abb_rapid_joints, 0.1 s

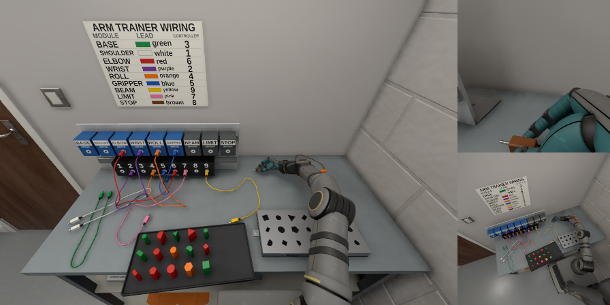R joints 28 72 21 52 53 49 -40, 675 -2 27, -3 80 -60, 100 3 0, 2, tips 13 28 104, 13 49 106, 5 38 53. Torso joints 534. Base. Camera 26 157 667, 77 -1 -63, -1 -100 0
MoveAbsJ [27.7,71.6,21.5,51.6,52.8,49.2,-40.3], vmax, fine, tool0;
g_MoveTo 2.3;
Set_thumb [12.9,28.4,104.4];
Set_index [13.2,48.9,105.7];
Set_middle [5.4,37.6,53.3];
Set_torso [533.6];
Set_base [0.0,0.0,0.0];

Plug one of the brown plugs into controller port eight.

MoveAbsJ [27.5,61.5,22.6,62.7,58.6,43.3,-35.2], vmax, fine, tool0;
g_MoveTo 0.0;
Set_thumb [13.1,35.4,102.4];
Set_index [14.3,41.9,103.7];
Set_middle [5.4,38.0,52.8];
Set_base [0.0,-0.1,0.0];
